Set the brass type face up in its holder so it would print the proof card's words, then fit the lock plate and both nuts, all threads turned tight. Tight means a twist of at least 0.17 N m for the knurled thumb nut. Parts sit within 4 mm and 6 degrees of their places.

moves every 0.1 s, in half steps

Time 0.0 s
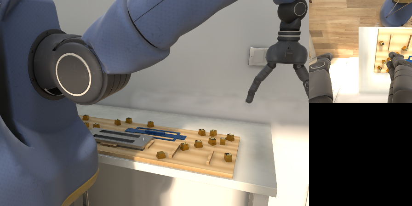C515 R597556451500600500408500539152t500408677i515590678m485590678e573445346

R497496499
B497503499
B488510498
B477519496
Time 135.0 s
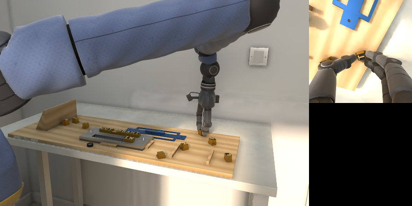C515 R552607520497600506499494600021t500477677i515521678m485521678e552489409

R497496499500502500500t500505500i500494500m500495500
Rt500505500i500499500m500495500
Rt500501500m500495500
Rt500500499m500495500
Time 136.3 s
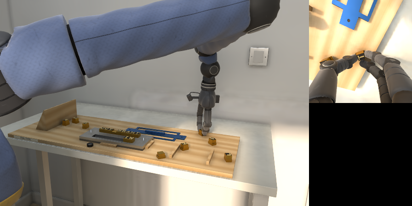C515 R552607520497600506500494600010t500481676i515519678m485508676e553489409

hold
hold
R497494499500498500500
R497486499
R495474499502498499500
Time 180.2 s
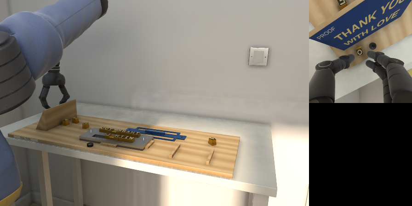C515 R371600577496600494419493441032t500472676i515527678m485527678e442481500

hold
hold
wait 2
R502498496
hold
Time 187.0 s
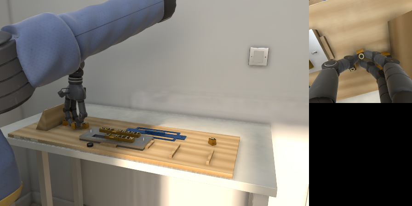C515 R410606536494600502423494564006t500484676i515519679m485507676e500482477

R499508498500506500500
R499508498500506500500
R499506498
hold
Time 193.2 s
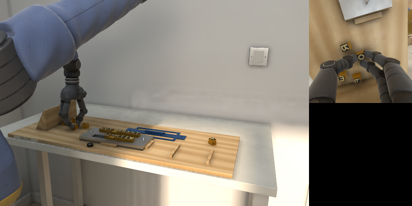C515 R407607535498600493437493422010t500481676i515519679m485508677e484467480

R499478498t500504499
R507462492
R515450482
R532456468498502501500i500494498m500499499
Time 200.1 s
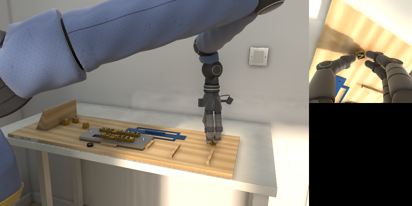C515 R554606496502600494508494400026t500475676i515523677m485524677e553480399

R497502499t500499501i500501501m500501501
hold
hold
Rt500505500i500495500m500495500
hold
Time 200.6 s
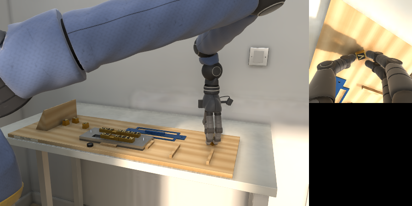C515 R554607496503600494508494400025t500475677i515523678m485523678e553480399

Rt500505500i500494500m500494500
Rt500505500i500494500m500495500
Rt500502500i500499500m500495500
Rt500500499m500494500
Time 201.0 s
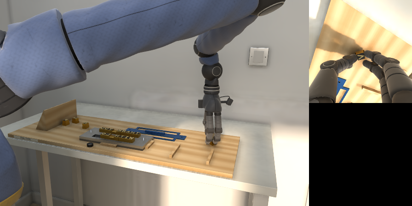C515 R554607496503600494508494400015t500480677i515519679m485516678e553480399

Ri500500499m500494500
Rm500494500
Rm500494499
Rt500501500i500497499m500499499
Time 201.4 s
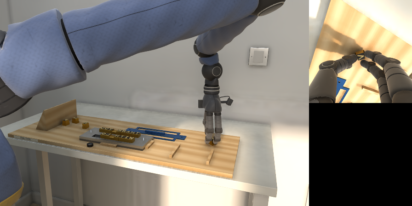C515 R554607496503600494508494400013t500479676i515520678m485509678e553480399

Rt500504499i500495499m500498499
Rm500499499
Rt500504499
Rt500504499i500495499
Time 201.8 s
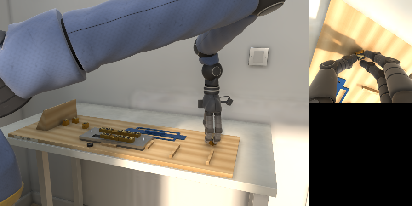C515 R554607496503600494508494400010t500481676i515519678m485508677e553480399

hold
Ri500495498m500499500
Rt500504499
R499494498
R497486499
R495476499
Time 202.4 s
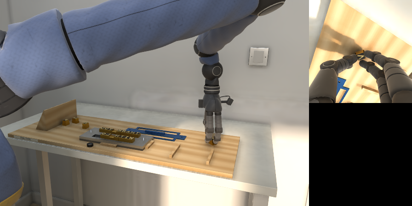C515 R554606496502600494508494400009t500481676i515519678m485507677e553480398

R484460500499502498500
R469450502499506498500
R443456505497510499500e489478513
R421472506497516499500e488482523
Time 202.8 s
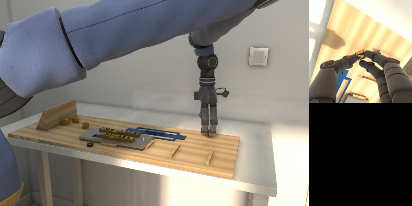C515 R550599496503600494504494400009t500481676i515519678m485507677e551476399

R397486509497520499500e488490535
R379494510496524500500e486496545
R370496510496526500500e482498554
R367496509495528499500e480498558
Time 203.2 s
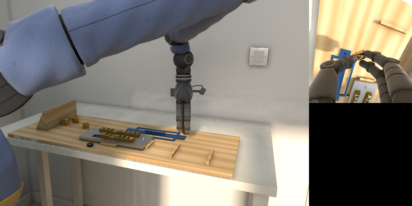C515 R527597498503600491489491401009t500481676i515519678m485507677e548473407

R364498509496528500500e478498561
R364498509496528500500e475500565
R365496510496528500500e473502569
R365498510497528502500e469504571
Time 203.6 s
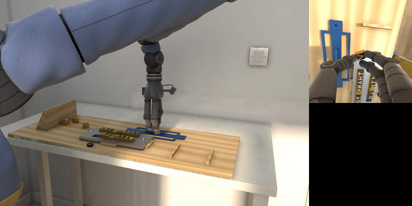C515 R496597500502599487466489407009t500481676i515519678m485507677e542472421

R365498510495528503500e466506573
R365496510495528503500e463508572
R365498510497526502500e463512572
R367498509497526502500e452492569
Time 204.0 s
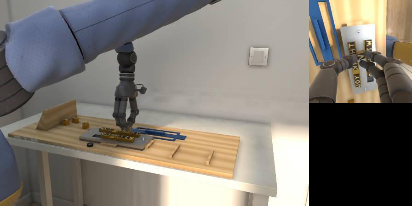C515 R467597502499599484448486416009t500481676i515519678m485507677e533472437

R379498510497524502500e445476564
R397498509498522504500e455488551
R421502506498516504500
R446510503499512503500
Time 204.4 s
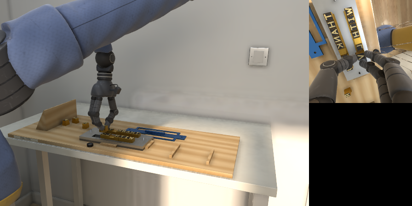C515 R445597504496598482436484425009t500481676i515519678m485507677e522468449

R470514504499506503500
R485512502
R494506501
hold
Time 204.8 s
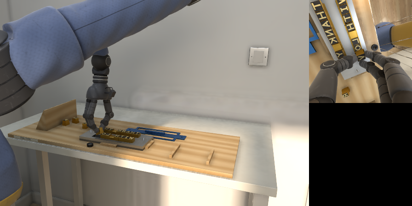C515 R442600504494598482434483427009t500482676i515519678m485507677e521471452

hold
hold
R504500495509508511500
R509500495515514522500
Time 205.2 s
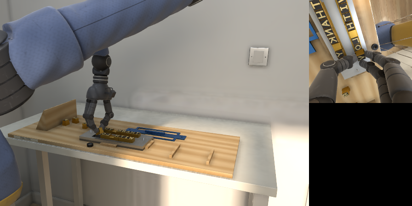C515 R442600504491598484433483428009t500482676i515519678m485507677e525473449

R509502492511510519500
R502506496
R498508501501500502500
R498506501
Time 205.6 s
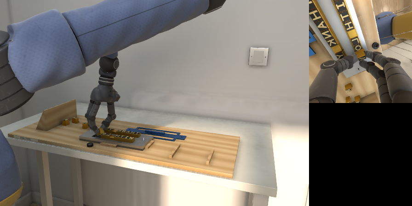C515 R442601504482598490432481429008t500483676i515521679m485507677e532477442

R501504497505500497500
R501504495511500496500e506500490
R500506493513500495500
R502508492513500495500
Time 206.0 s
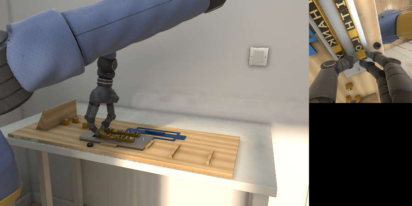C515 R442602504485599496431487428008t500484675i515522679m485507677e533477441

R504512491511500496500
R506512490
R504508491503502498500
hold
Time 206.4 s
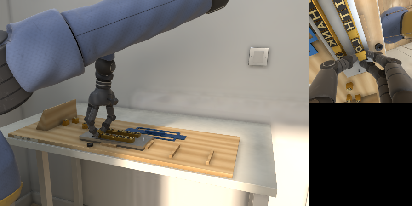C515 R443603504486599502431491428011t500481676i515523679m485507677e534478439

hold
hold
R502504496t500503499i500495499
Rt500501500i500499500
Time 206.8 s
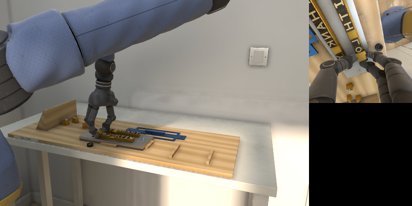C515 R443603503486599502431492428013t500480677i515524679m485507677e535478439

Rt500498500i500501500m500502500
Rt500497500i500502500m500503500
Rt500495500i500503500m500504500
R500500496t500491500i500506499m500513500
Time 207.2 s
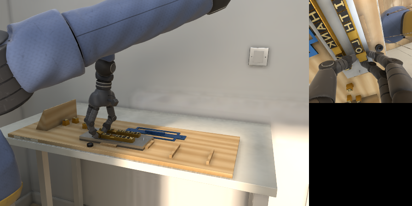C515 R443604503486599502431492428019t500478676i515527679m485512678e535478439

R501494497t500489501m500517500
R499484498499498498500t500489501i500501499m500518500
R496470500498496497500t500496500i500497499m500510500
R491460501494496494500t500502500m500502501e476464511
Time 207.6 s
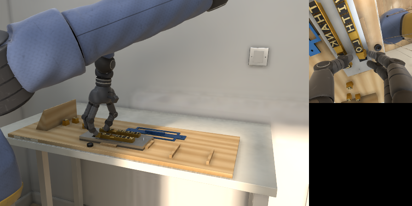C515 R443600503488599501432493427039t500468677i515529678m485530678e534476439

R489466502491494489500t500504500i500497500m500497501
R489478504489490485500m500497500
R490488503490492487500
R492494502495496491500
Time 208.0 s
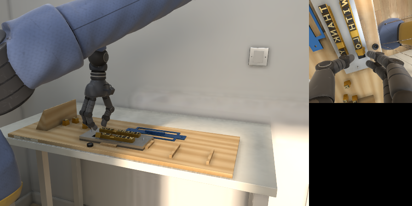C515 R442596504496600495435493424033t500471677i515527678m485527678e525468446

R497498499498498497500
R498498497499498498500
hold
R496498500
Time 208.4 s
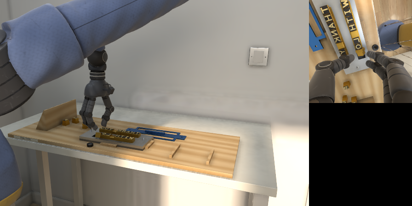C515 R442596503498600494436494423032t500472677i515527678m485527678e523467447

hold
hold
R497498499500508500500
R496498498502518499500
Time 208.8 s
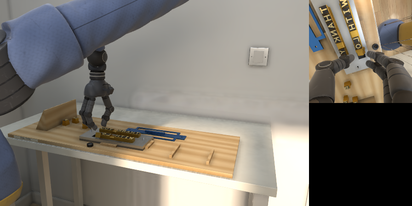C515 R442596504497600494433494426032t500472677i515527678m485527678e523467448

R496498498501532497500
R496498498501546497500e505508497
R495498499502564496500
R495498499501578495500
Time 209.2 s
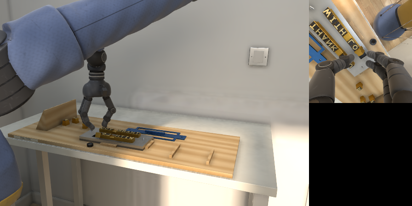C515 R441596504498600496410496457032t500472677i515527678m485527678e524469447

R495498499500584496500e506516503
R495498499500586496500
R495496499499588494500
R494498497499588494500e501512506
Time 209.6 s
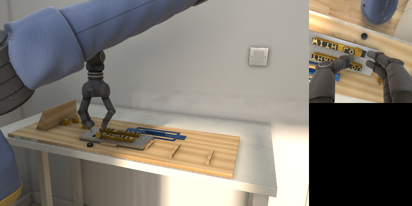C515 R441596503499600496402500520032t500472677i515527678m485527678e525471448

R494498497497588495500
R495498499495588496500e495494503
R495498499496588498500e492480498
R495496499496586498500e500492496
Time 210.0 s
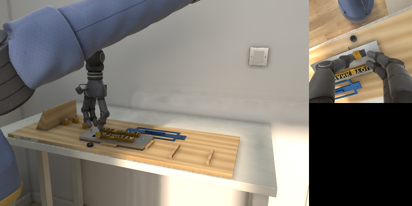C515 R440596503499600494429504570032t500472677i515527678m485527678e523470449

R496496498496584498500
R497498499496580500500e517524493
R497498499496566500500
R496500498497550499500
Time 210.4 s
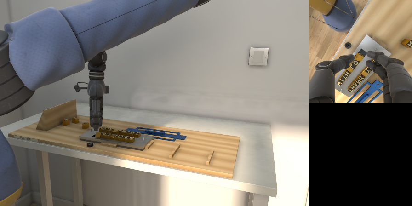C515 R440596503495600492483507598032t500472677i515527678m485527678e526472448

R496502498498532501500
R495502499500518500500
R497500499500508500500
hold
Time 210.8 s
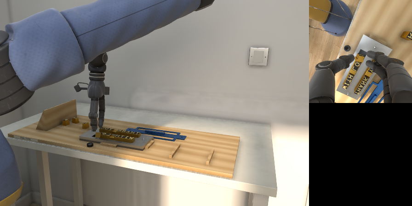C515 R440596503494599492495508600032t500472677i515527678m485527678e527475448

hold
hold
R497504499498498501500t500502500i500498500m500499500
R500510500497496502500t500505499i500496499m500497500
R500516500497496499500t500501500i500499500m500499500e500510507
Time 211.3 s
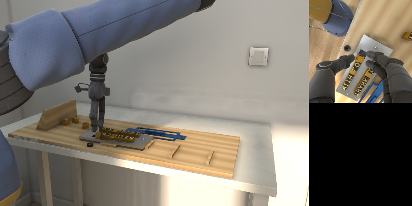C515 R440598503493599490494509599029t500474676i515525678m485526678e527476448

R499520498t500504499i500497499m500497499e500508507
R497518499t500499500i500501500m500499500
R497516499500500500500
R497512499i500501501m500501501
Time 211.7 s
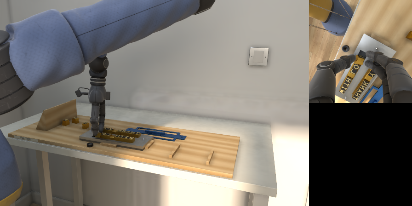C515 R440602503494599490493510599027t500475676i515524678m485524678e527478450

R499506498
hold
R497498499
hold
hold
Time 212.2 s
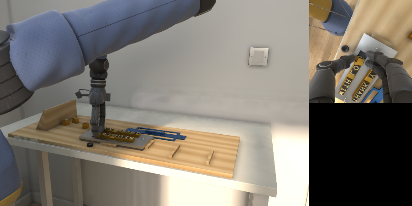C515 R440603503494599490493510599028t500474676i515525678m485525678e527479450

Rt500504501i500494500m500495500
hold
Rt500504500i500494499m500495500
Rt500506500i500494500m500495500
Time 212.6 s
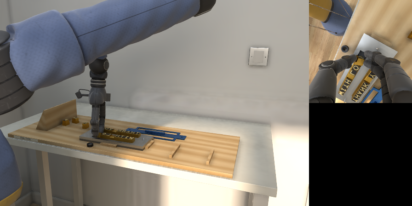C515 R440603503494599490493510599020t500478677i515519678m485520678e527479450

Rt500506500i500494500m500495500
Rt500505500i500495500m500494500
Rt500501500i500494500m500500499
Rt500500499i500494500m500500499
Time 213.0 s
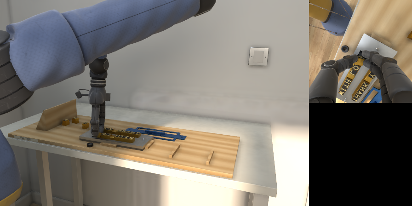C515 R440603503494599490493510599012t500481677i515513678m485518679e527478450

Ri500494500
Rt500504499i500499499m500497499
Rt500507498i500499498m500495499
Rt500507498i500499498m500494498
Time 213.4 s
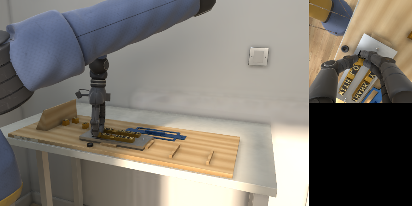C515 R440603503494599490493510599008t500483676i515508677m485518678e527479450

hold
hold
Rt500502499m500495499
hold
hold
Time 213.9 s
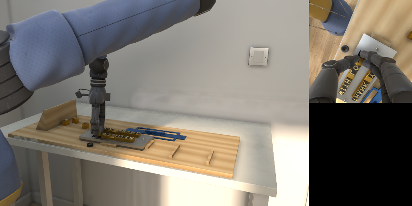C515 R440603503494599490493510599004t500485676i515507676m485517677e527478450

hold
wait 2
R496496498
R496488498
R496476498
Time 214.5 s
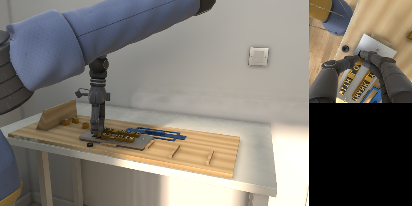C515 R440602503494599490493510599004t500485676i515507676m485516678e527478450

R496468500i500501500m500498499
R496472500t500501500i500501501
R496482500t500501500
Rt500501500i500500501
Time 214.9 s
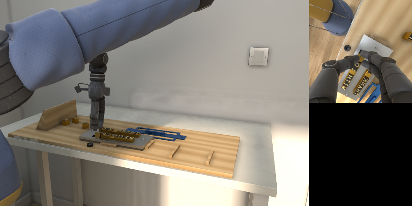C515 R440597503494599490493510599002t500486675i515509677m485514677e527475449

R497496499t500502501i500498501m500498501
hold
Rt500502501m500497501
Rt500495501i500509500m500504501
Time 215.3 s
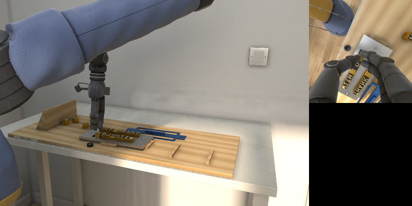C515 R440597503494599490493510599000t500488676i515507678m485512678e527475449

Rt500486500i500518500m500513500
Rt500484500i500518500m500514500
hold
Rm500505500
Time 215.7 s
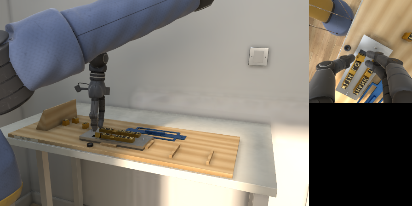C515 R440597503494599490493510599030t500472677i515525678m485525678e527475449

Rt500499500
hold
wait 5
R496502498512504500500t500502500i500499500m500499500
R496508498522506499500t500505499i500496499m500496499e524506473
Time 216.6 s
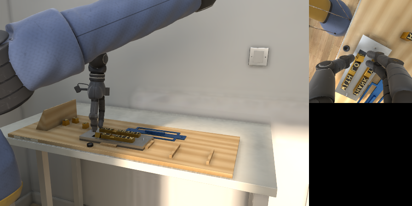C515 R439598503493600495495504600030t500473676i515526678m485526678e528476448

R497514495522506499500t500501500i500499500m500499500
R496518498515504498500t500504499i500497499m500497499
R497522499t500499500i500500501m500500501
R497522499
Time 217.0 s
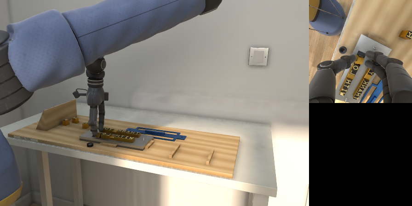C515 R439601503494600504497496600025t500476676i515524678m485524678e530478446

R497516499t500498501
R499510498
hold
hold
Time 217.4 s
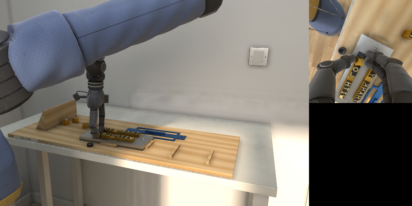C515 R439604503494600504497496600027t500475676i515524679m485524679e531480446

hold
Rt500504500i500494499m500494499
R497502499502502499500
Ri500494500m500494500
Rt500504500i500495500m500495500
